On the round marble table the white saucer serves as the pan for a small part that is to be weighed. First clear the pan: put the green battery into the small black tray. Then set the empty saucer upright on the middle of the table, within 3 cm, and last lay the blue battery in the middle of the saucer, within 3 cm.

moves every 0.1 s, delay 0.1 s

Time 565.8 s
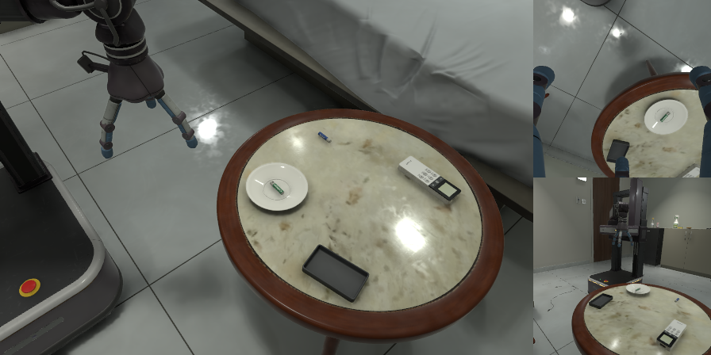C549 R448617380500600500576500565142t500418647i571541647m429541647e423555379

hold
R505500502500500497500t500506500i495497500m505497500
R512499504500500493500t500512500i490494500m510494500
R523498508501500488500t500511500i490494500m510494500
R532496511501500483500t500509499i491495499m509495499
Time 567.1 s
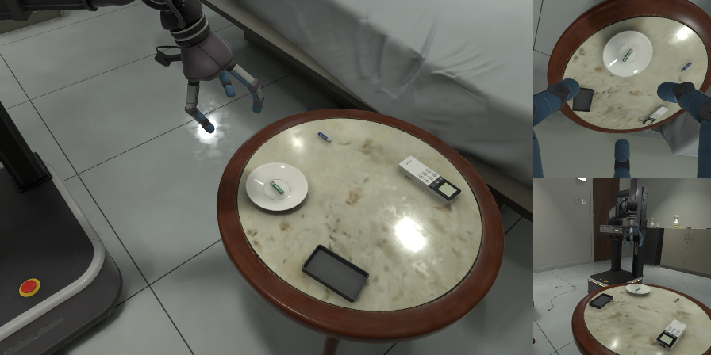C549 R492613395534594503572472564078t500447647i538522647m462522647e443555390

R552499518502500499500t500509500i489494500m511494500
R542499515t500510500i489494500m511494500
R527499509t500512500i489494500m511494500
R514499504500500499500t500512500i490494500m510494500
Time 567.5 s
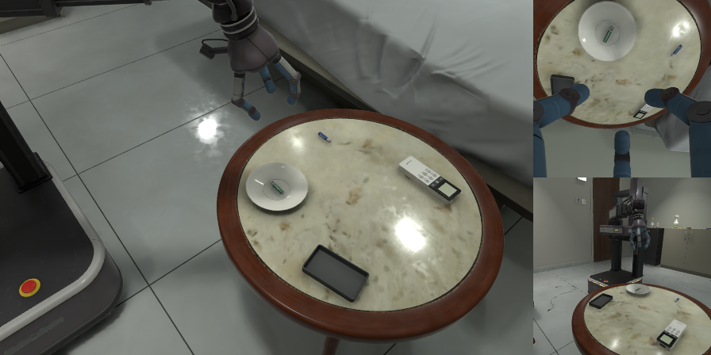C549 R505613400535594504572470563054t500457647i527516647m473516647e459555394

R504499501t500512500i495497500m505497500
Rt500512500i496497500m504497500
Rt500509500i499499500m501499500
Rt500506498i489494496m511494496
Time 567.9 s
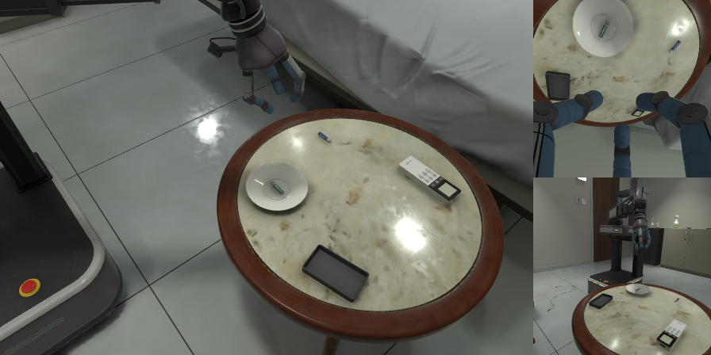C549 R506613400536593504571470563035t500472647i521512647m479512647e459555394

Rt500503500i499499500m501499500
R500501500t500505499i495497498m505497498
R500505500t500512496i488493494m512493494e500505500
R500510500t500500501i502501500m498501500e500511500
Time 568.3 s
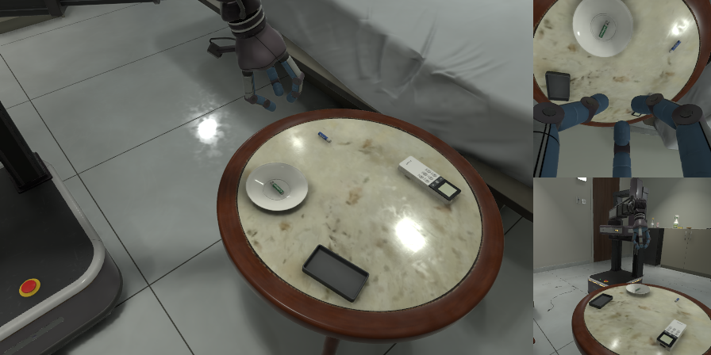C549 R506614400536593504571470563013t500481644i511506643m489506643e459556394

R500517500t500498501i506503502m494503502e500517500
R500523500e500522500
R500528500i505503502m495503502e501526500
R500533500e503527500
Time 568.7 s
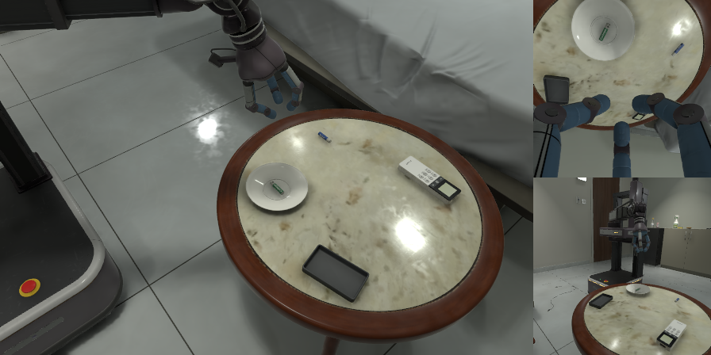C549 R506620400535593504571470563028t500477646i519511646m481511646e459563394

R500534500e504527500
R500533500e502527500
R500533500e501527500
R500532500e500527500
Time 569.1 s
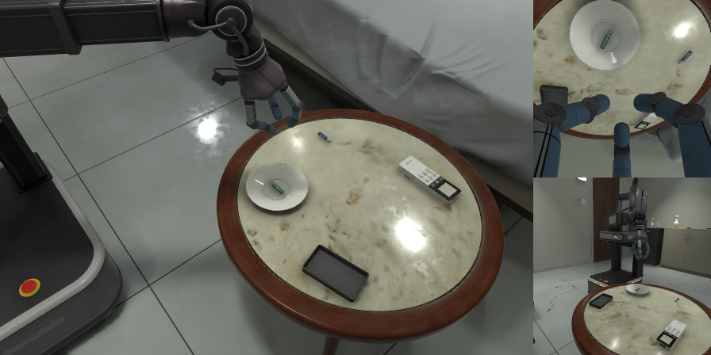C549 R506632400534594504572471563029t500477646i520511646m480511646e460573395

R500532500e500527500
R500533500e501527500
R500533499e501527500
R500533499e501527500
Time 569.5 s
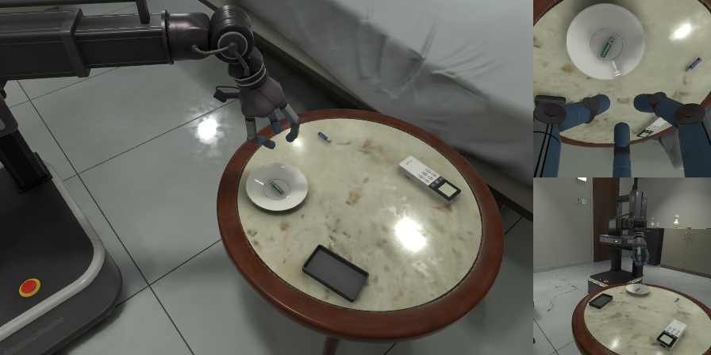C549 R506641400534594504572471563029t500477646i520511646m480511646e460583395

R500532500e500527500
R500533500e500527500
R500532500e500527500
R500532500e500527500
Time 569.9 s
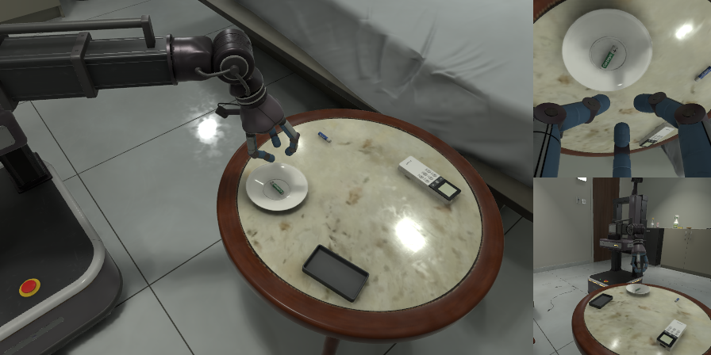C549 R506651400534594504572471563029t500477646i520511646m480511646e460593395

R500533500e500527500
R500533500e500527500
R500532500e500527500
R500531500e499527500
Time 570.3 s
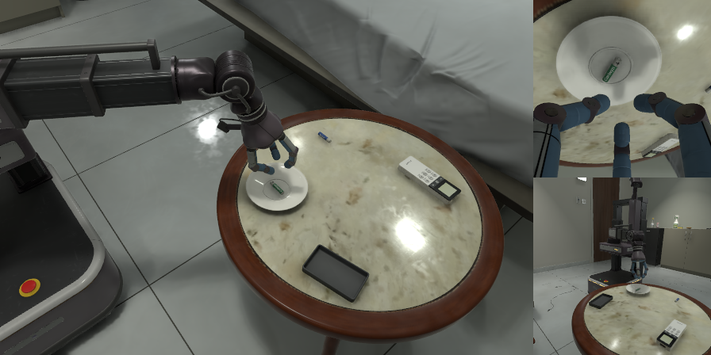C549 R506662400534594504572471563029t500477646i520511646m480511646e460603395

R500529500e498527500
R500524500e496525499
R500517500e497518499
hold
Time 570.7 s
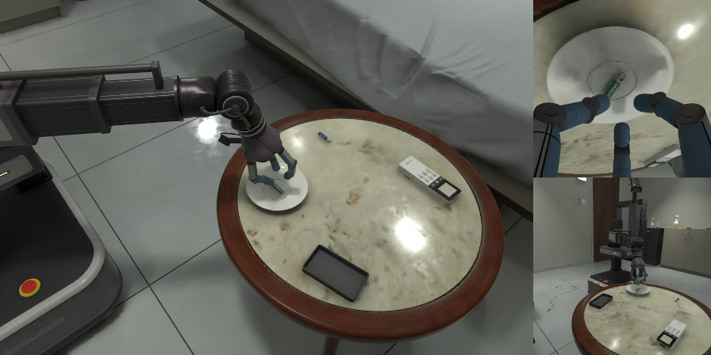C549 R506670400535593504571470563029t500477646i520511646m480511646e460612394

hold
hold
R500503500500500504500
R501506500499500509500
R502509501498500514500
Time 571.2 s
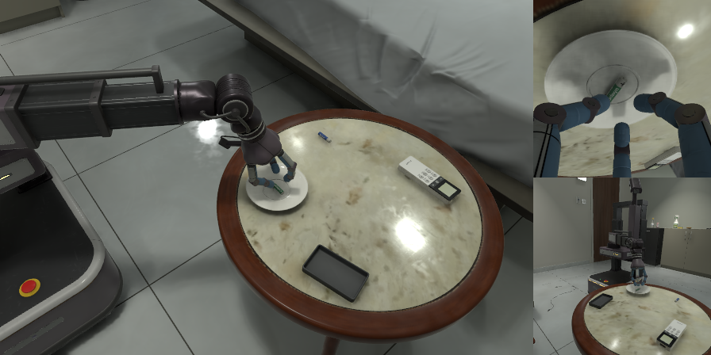C549 R506670400533594504572472563029t500477646i520511646m480511646e462613395

R503508501498501516500
R503507501498501517500
R503505501498500517500
R503503501498500516500
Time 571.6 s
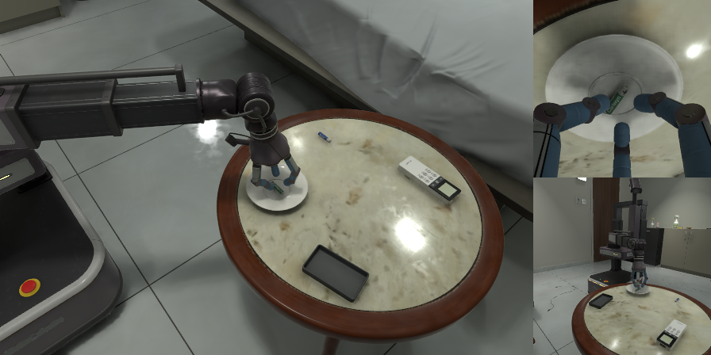C549 R506673400515599502576487563029t500477646i520511646m480511646e474613396

R502501501499500513500
R501500500499500508500
R500500500
hold
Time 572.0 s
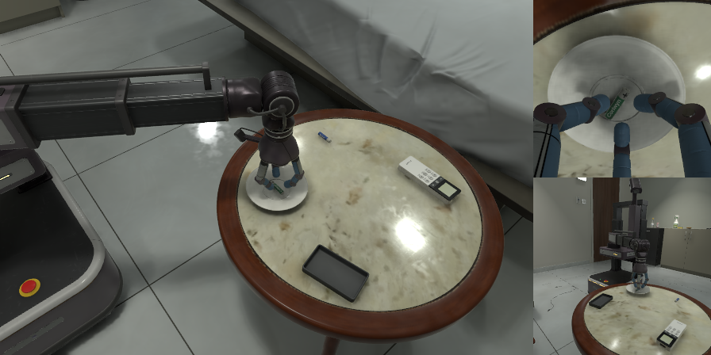C549 R507674401501600500577499563029t500477646i520511646m480511646e482612397

hold
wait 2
R500502500
R500503500
R500504500
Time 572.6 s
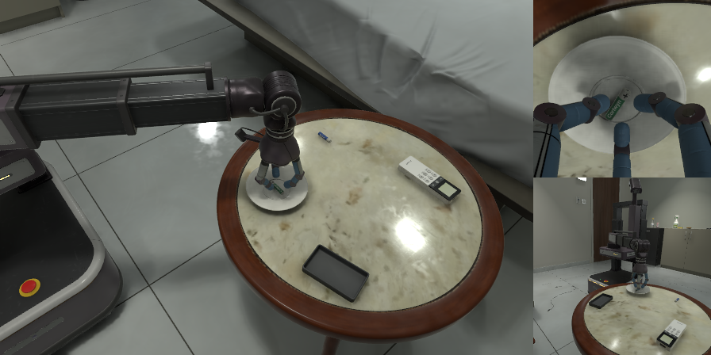C549 R507675401501600500577500564029t500477646i520511646m480511646e482613398

R500504500
R500505500
R500506500
R500506500
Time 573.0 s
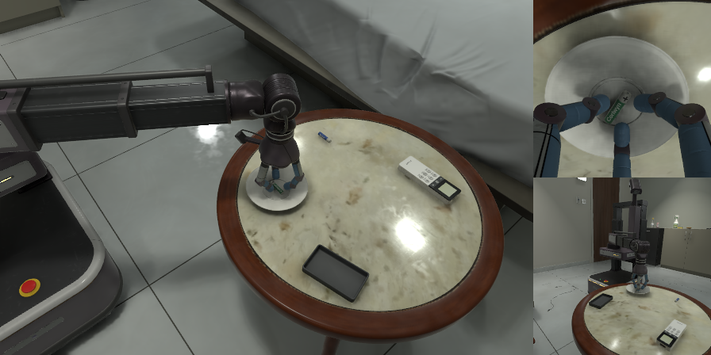C549 R507676401501600500577500564029t500477646i520511646m480511646e482615398

R500505500
R500504500
R500503500
R500500500
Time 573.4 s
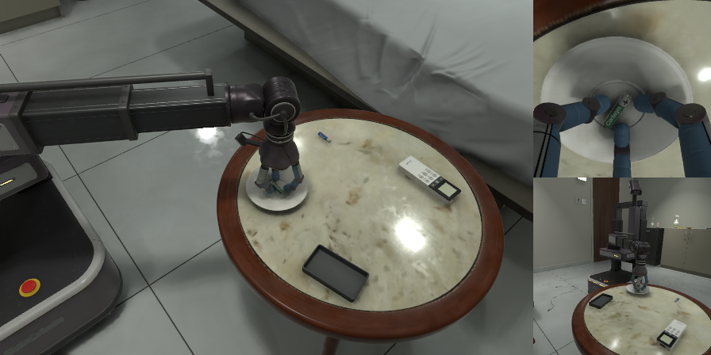C549 R507678401501600500577500564029t500477646i520511646m480511646e482616398

Rt500500501
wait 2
Ri501500501m500500501
Rt500504501i497498501m504498501
Rt500504500m504498500
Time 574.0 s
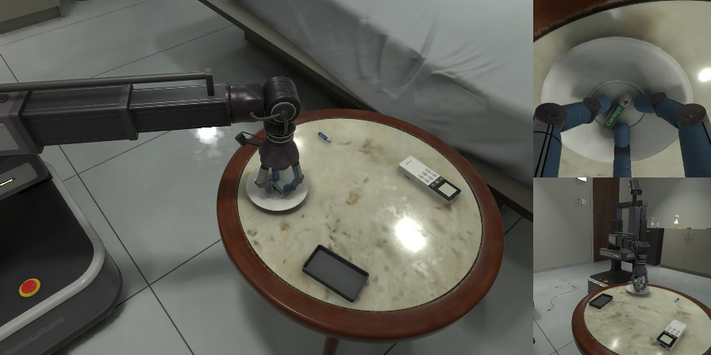C549 R507677401500600500577500564027t500479647i519511647m481511647e482616398

Rt500505500i496497500m505497500
Rt500506500i495497500m505497500
Rm504497500
Rt500505500i496498500m504497500
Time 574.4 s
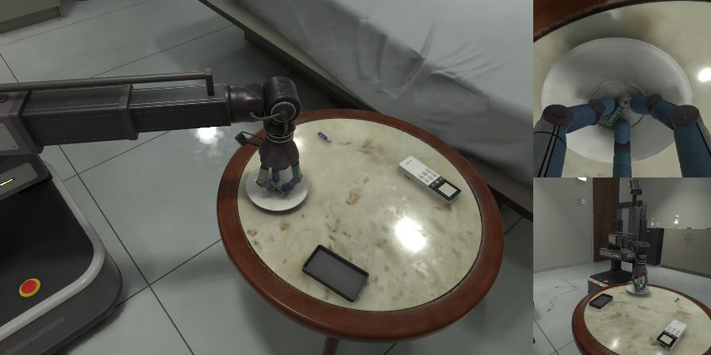C549 R506677401500600500577500564016t500484647i515509647m486508647e482616398

Rt500505500i496497500m505497500
Rt500501500i495497500
Rm505497500
Ri495497499m506496499
Rt500500499i495497499
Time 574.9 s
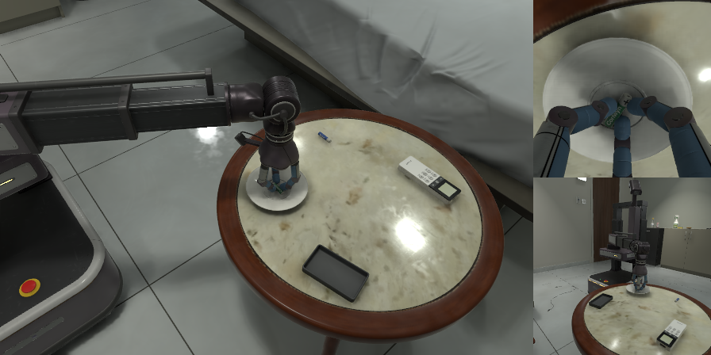C549 R507677401500600500577500564011t500485647i512507647m489506647e482616398

Ri495497499m506497499
Ri495497500m505497500
Ri495497500m505497500
Rt500501500i495497500
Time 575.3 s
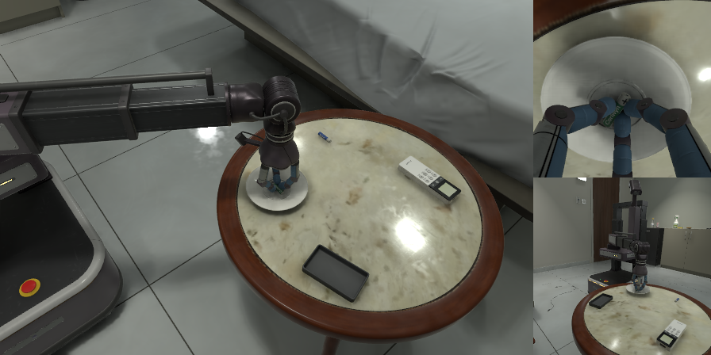C549 R507677401501600500577499564007t500483647i508505647m493505647e482616398

Rt500504498i496497497m505497497
Rt500507497i493496495m508496495
hold
Rt500508498i493496496m508495496
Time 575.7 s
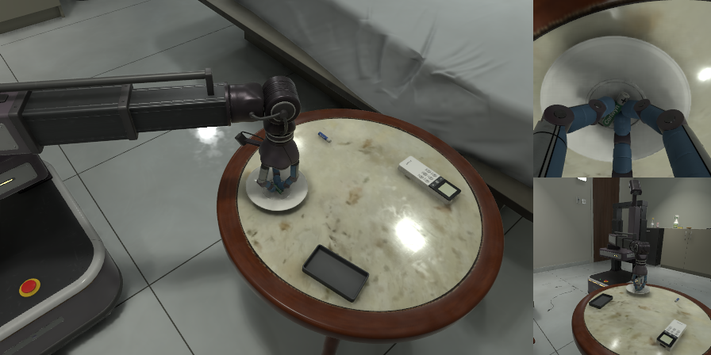C549 R507677401501600500577500564005t500483646i507504646m494504647e482616398

Rt500507498
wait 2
R501498500
R501493500e500492499
R500485500e500485499
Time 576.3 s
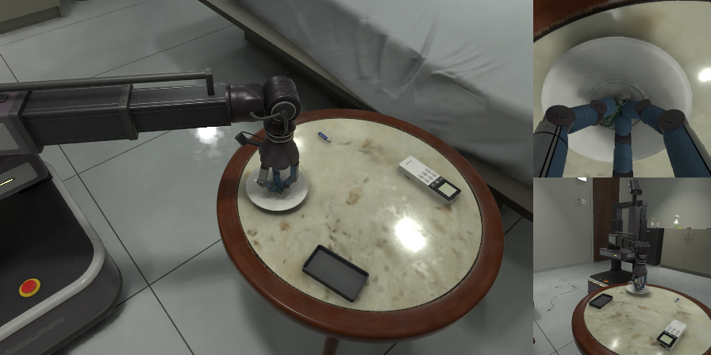C549 R507676401500600500577500564005t500484647i507505647m494504647e482615398

R500480500e499480500
R500482500e500482500
hold
hold
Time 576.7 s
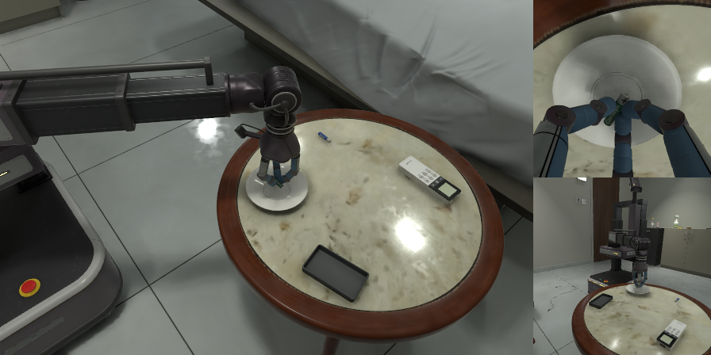C549 R507671401501600500577500564005t500484647i507504647m494504647e482609398

hold
R502500494501502496500
R505499487501504492500
R509498477502506487500
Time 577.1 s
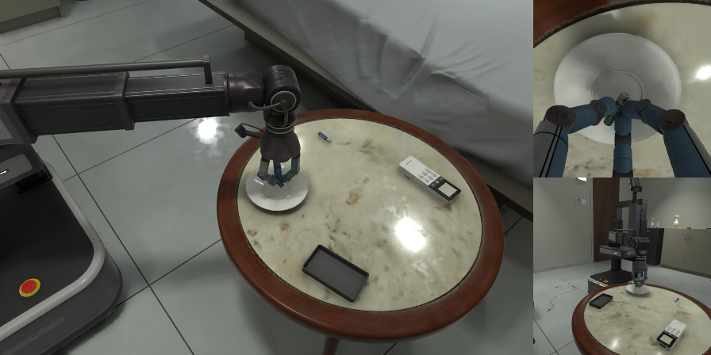C549 R508671399505600501578496562005t500484647i507504647m494504647e480609396

R512496471502508484500
R515494466502510483500
R516492463502511483500
R519491459502512484500
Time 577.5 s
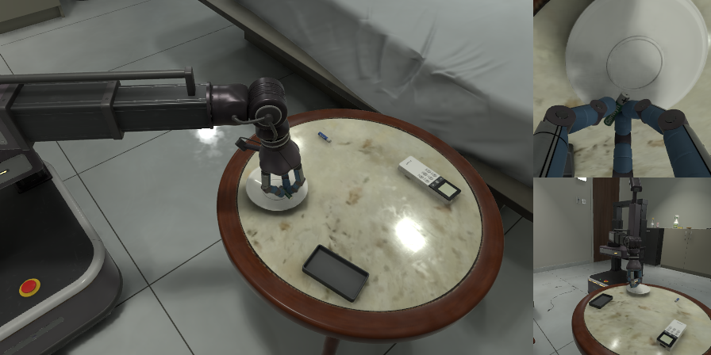C549 R513669388524597502582479553005t500484647i507504647m494504647e473609386

R521491455502513485500
R523493452502514490500
R525496449502515495500
R526499447503515499500
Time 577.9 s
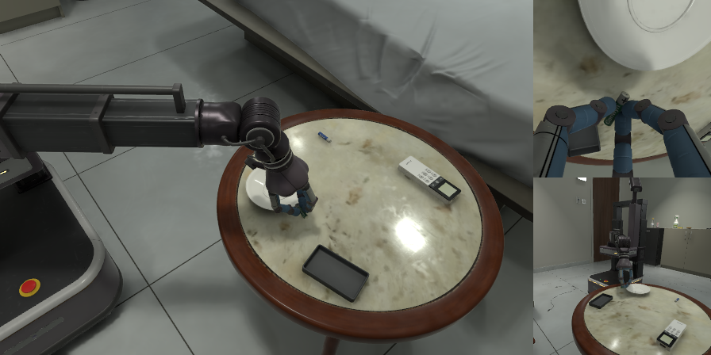C549 R521667371537593499586466538005t500484647i507504647m494504647e474609373

R527501447503515502500
R526503447503515504500
R526503449503515505500
R522503456502512505500
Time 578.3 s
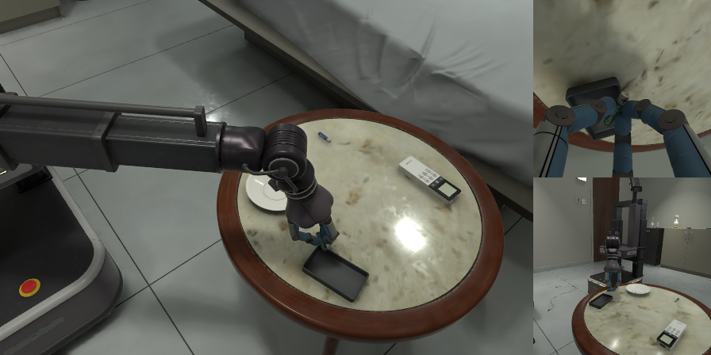C549 R531667353533594496593468520005t500484647i507504647m494504647e486609358

R517502466502510504500
R509501480
hold
hold
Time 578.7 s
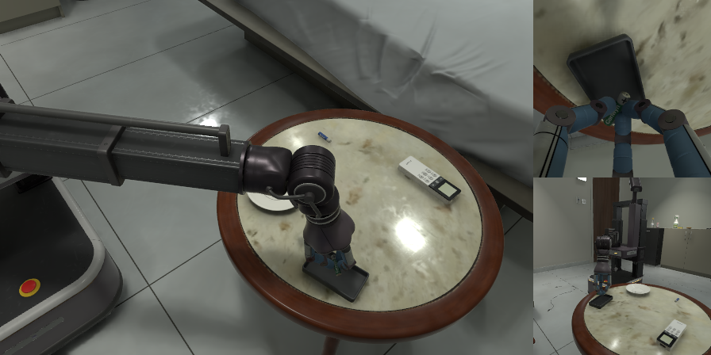C549 R535668344529596495595471511005t500484647i507504647m494504647e492609350

R500500500
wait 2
R500505500e500505500
R500513500e500513500
R500521500e500521500
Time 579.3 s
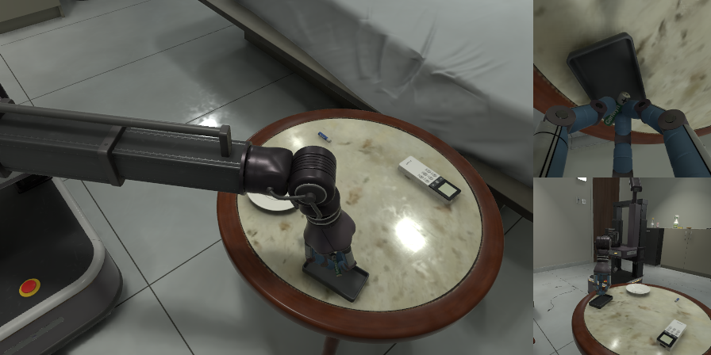C549 R535669344529596495595472511005t500484647i507504647m494504647e492611350

R500523500e500523500
R500519500e500519500
hold
hold
